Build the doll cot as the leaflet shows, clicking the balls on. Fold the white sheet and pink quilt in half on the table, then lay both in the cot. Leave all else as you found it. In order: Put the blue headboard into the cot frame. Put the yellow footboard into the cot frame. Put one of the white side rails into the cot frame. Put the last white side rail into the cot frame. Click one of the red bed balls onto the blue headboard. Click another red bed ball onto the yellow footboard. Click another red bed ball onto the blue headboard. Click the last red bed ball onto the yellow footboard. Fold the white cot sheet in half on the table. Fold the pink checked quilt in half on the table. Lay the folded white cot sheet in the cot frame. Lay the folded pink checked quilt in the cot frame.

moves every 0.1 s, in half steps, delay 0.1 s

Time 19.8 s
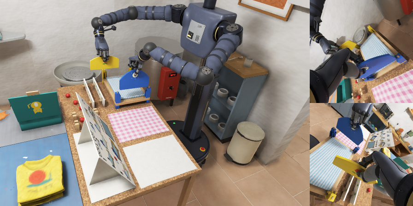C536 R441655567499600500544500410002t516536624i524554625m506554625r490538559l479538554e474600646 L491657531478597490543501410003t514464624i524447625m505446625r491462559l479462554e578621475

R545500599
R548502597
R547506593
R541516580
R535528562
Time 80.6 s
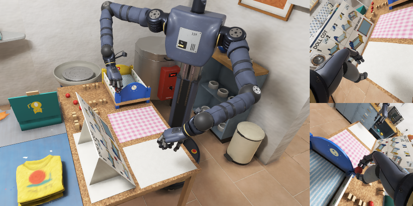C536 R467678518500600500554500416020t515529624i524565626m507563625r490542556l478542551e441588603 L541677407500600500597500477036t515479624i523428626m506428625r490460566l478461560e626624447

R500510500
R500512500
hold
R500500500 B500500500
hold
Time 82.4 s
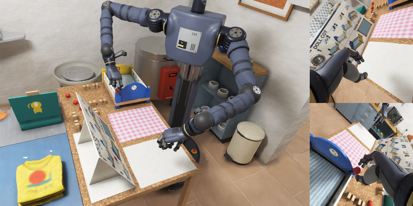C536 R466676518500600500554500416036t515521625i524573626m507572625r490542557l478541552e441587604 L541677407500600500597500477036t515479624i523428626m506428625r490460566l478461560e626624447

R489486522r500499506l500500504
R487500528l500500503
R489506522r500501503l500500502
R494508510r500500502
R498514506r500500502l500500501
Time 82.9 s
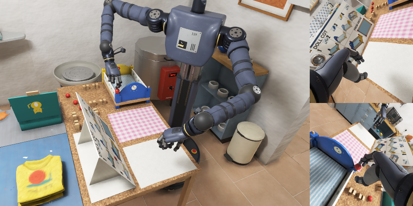C536 R464674524500600500554500416042t515518625i524575625m507575625r490541564l479540558e443583609 L541677407500600500597500477036t515479624i523428626m506428625r490460566l478461560e626624447

R500522503
R500524500l500499501
R499530502
R497530503i500503501
Rm500504502
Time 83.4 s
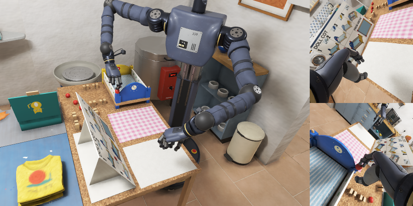C536 R464677523500600498554498416038t515518625i523571624m506572624r490540566l478539559e443584607 L541677408500600500597500477036t515479624i523428626m506428625r490460566l478461560e626624447

Ri500506502m500506502
Ri501507503m500507503
R494524508t500497500i501511503m500511503 L497498497
R492510506i501513502m501512503 L497482497
R495492503i501513502m501512502 L495464496
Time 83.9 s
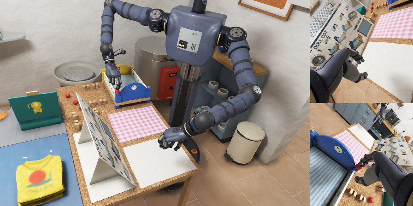C536 R464676524501600498554497416041t515517625i523573625m506574625r490540566l478539559e443584608 L541677408500600500597500477036t515479624i523428626m506428625r490460566l478461560e626624447

R498476499i501512501m501510502 L497454497
R500460494i500500499m500503500 L500456500
R499448473i500495499m500496499 L503474503
R498446446i500494499m499494499
R494458424
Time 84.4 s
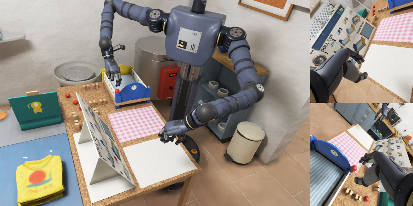C536 R463667520500600500554500416051t515515625i524581626m507582626r490540566l478539559e444583609 L541667408500600499597500477036t515479624i523428626m506428625r490460566l478461560e627620445

R491474411 L497502497
R492484404
R493488405
R495488407499500502500
R496488408e482528416
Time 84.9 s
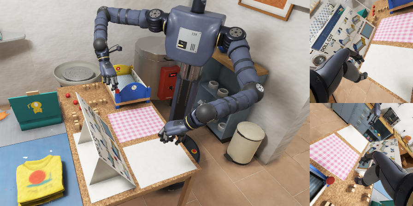C536 R462661495500600501554500416048t515515625i524578625m506579626r490540566l478539559e437593592 L541667407500600500597500477036t515479624i523428626m506428625r490460566l478461560e627620445

R494490408
R493488413
R497490429
R497490451
R499494476
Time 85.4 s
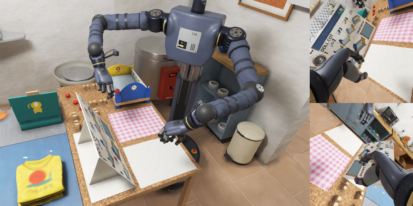C536 R461658472500600501554500416048t515515625i524578625m506579626r490540566l478539559e434600570 L541667407500600500597500477036t515479624i523428626m506428625r490460566l478461560e627620445

R500496494
hold
hold
B500500499
B500500492
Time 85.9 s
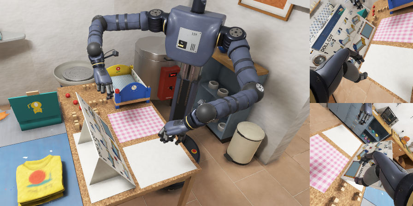C536 R460657471500600500554500416048t515515625i524578625m506579626r490540566l478539559e434601567 L541667407500600500597500477036t515479624i523428626m506428625r490460566l478461560e627620445

B500500479
B500500464
L495500503 B500500451
R496502505 B500500441
L496500502 B500500434
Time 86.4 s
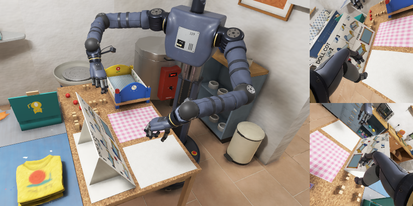C536 R450657485500600500543500410048t515515625i524578625m506579626r490540566l478539559e435601581 L522667413500600500594500465036t515479624i523428626m506428625r490460566l478461560e615620440

B500500430
R502498501 B500500429
B501500432
B501500439
B500500448
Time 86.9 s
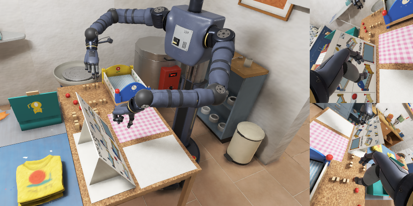C536 R435657521500600500518500402048t515515625i524578625m506579626r490540566l478539559e446601617 L485667432500600500581500442036t515479624i523428626m506428625r490460566l478461560e582620434

L502500499 B500500459
B500500473
R501498496 L503500497 B501500488
R501500494 L503500495
hold
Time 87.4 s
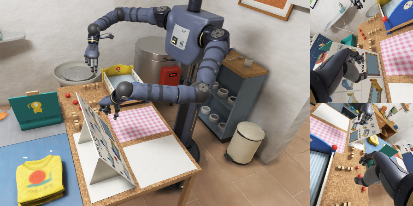C536 R431657536500600500507500400048t515515625i524578625m506579626r490540566l478539559e455601634 L471667442500600499574500433036t515479624i523428626m506428625r490460566l478461560e565620434

hold
hold
hold
hold
hold
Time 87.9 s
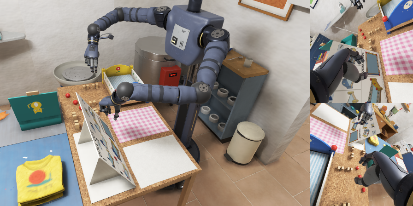C536 R431657536500600500507500400048t515515625i524578625m506579626r490540566l478539559e454601633 L472667442500600500575500433036t515479624i523428626m506428625r490460566l478461560e565620434

R480514500500502500500
R457528501500506500500
R432536502500518500500
R416538501500528500500
R416536501500534500500
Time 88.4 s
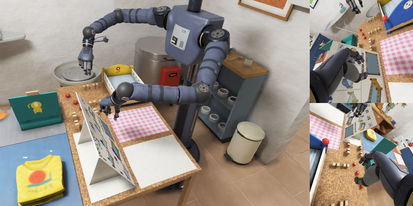C536 R420663536500600500498500400048t515515625i524578625m506579626r490540566l478539559e453603630 L472667442500600500575500433036t515479624i523428626m506428625r490460566l478461560e565620434

R422530500500536502500
R430528502500536502500
R434528503500538502500
R436532501500538502500
R438536502500538502500e490508469
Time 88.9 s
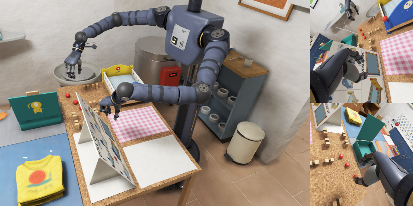C536 R400672536500600500464500407048t515515625i524578625m506579626r490540566l478539559e451607623 L472667442500600500575500433036t515479624i523428626m506428625r490460566l478461560e565620434

R442544502502538500500
R445554501500536500500
R455574499500530502500
R467588501500524502500
R482578500500514502500
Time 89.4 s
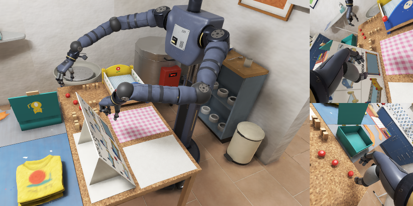C536 R385688536501600500437500423048t515515625i524578625m506579626r490540566l478539559e449613613 L472667442500600500575500433036t515479624i523428626m506428625r490460566l478461560e565620434

R492558500502506502500
R498530500
R502510500
hold
hold
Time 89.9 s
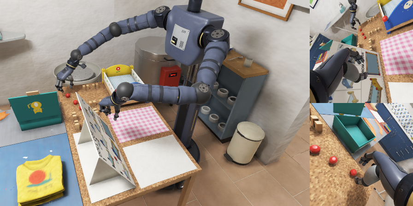C536 R384699536500600501433501426048t515515625i524578625m506579626r490540566l478539559e451619606 L472667442500600500575500433036t515479624i523428626m506428625r490460566l478461560e565620434

R500514500498500500500t500503500i500496500m500495500
R502532498t500511500i500488500m500487500
R504540499t500511500i500488500m500487500
R502540498t500511500i500490500m500494499
R500536500500500502500t500504500m500495499
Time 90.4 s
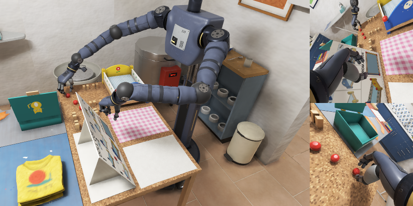C536 R384706536500600500433500426027t515525625i524567625m506566626r490540566l478539559e452623604 L471667442500600500575500433036t515479624i523428626m506428625r490460566l478461560e565620434

R502532500t500504500
R500518500t500504498i499498499
Rt501509498i499496499m500497499r500500498l501500498
Rt501511497i499495499m500495498r500500497
Rt501511497i499494499m500494498r500500497l501500497
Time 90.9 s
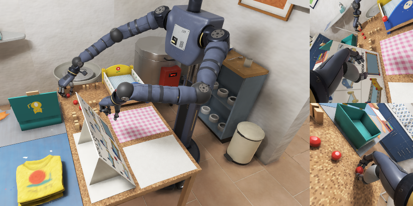C536 R384711536500600500433499426021t515528624i524564625m506564625r490540565l479539558e453627600 L472667442500600500575500433036t515479624i523428626m506428625r490460566l478461560e565620434

Rt501512497r500500497
Rt501513497i499493498m500494498r500500497l500501498
Rt501514496m500493498r500500497l500501498
Rt501515496i499492498r500500497l500501498
R500498500i499493498l500501498
R500480500t501513496i499494498r500501498l500501498e491480513
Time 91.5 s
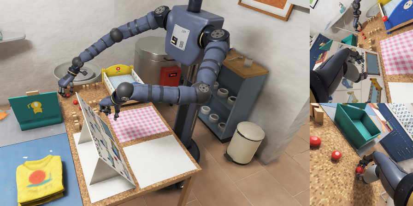C536 R384711536500600500433499426020t515529624i524563625m506564625r490540560l479540554e453627600 L472667442500600500575500433036t515479624i523428626m506428625r490460566l478461560e565620434

R502456502t501511497m500494498r500501498l500501498
R507428507t501510498i499495499m500495498
R515412515500498500500r499501498l500501499
R528408530500496500500
R540416543498494498500t501509498i499496499r500501499
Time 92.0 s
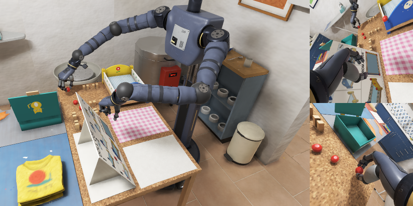C536 R385697537499600500434499425020t515528624i524563626m506564625r490541557l478542552e451617610 L471667441500600500575500433036t515479624i523428626m506428625r490460566l478461560e565620434

R548426553498492498500t500507498i499497499m500496499r500501500
R555436558500490498500t500506499m500497499l501499500
R560444563500490498500t500505499i499498499r500500502l501499501
R564452566500490498500l501499502e538454581
R566462569500490498500i500498499m500498499r500499502e545454579
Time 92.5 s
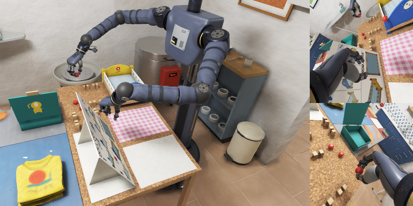C536 R399677552499600500439499421021t515528625i524563626m506564626r490542557l479541552e456605635 L471667442500600500575500433036t515479624i523428626m506428625r490460566l478461560e565620434

R567468571498490498500t501507498i500497499m500497498e550452576
R569476573500488498500t501509498i500496499m500496498
R569480573500488498500t501511497i499495499m500495498r500501499l500500499
R570490576500488498500t501514496i499493498m500493498r500501498
R570500576500490498500t501515496l500501498
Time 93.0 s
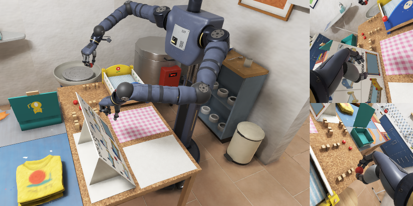C536 R417669572499600500447499415020t515528624i524563625m506564625r490542559l479541553e470592656 L471667442500600500575500433036t515479624i523428626m506428625r490460566l478461560e565620434

R564514568498490500500t501514496r499501498
R552528556498490500500t501513496
R532540535
R513540515t501512497i499494498
R503526505
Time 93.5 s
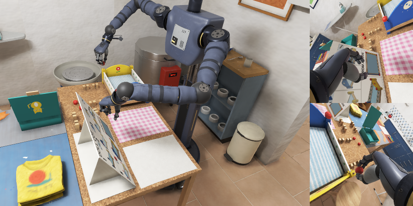C536 R432674589499600499454499411020t515529624i524563625m506564625r489543556l478542551e482584665 L472667442500600500575500433036t515479624i523428626m506428625r490460566l478461560e565620434

hold
hold
hold
hold
hold
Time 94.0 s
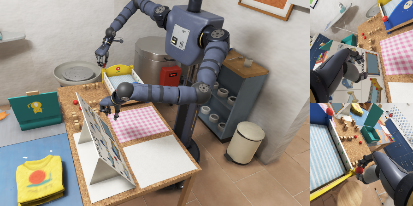C536 R433677589500600499454499411020t515528624i525563625m506564625r489543556l478542551e481584664 L472667442500600500575500433036t515479624i523428626m506428625r490460566l478461560e565620434

R500502498
R501502496
R502506498
R502510500
R500512500
